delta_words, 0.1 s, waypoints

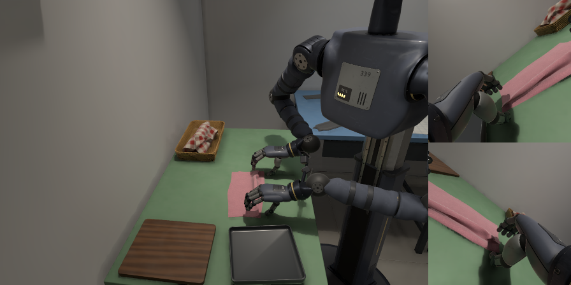R 161 680 998, -45 89 8, -87 -46 16, 52, tips 15 12 122, 21 79 125, 4 79 126, -13 80 122, -27 82 110. L 115 679 769, -45 89 9, 87 46 -18, 56, tips 15 -8 124, 21 -79 126, 4 -79 125, -13 -80 122, -27 -82 109. Camera 711, -2 48 88, 100 5 0

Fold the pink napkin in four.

R left 10 up 30 near 10 tipaway 2 ccw 10 tipright 2 close 1t500501502i500500500m500500500r500499500l499499500 L right 10 up 25 away 10 tipnear 3 cw 10 tipright 1 close 1t500497501i500500500m500500501r500500500l500500500
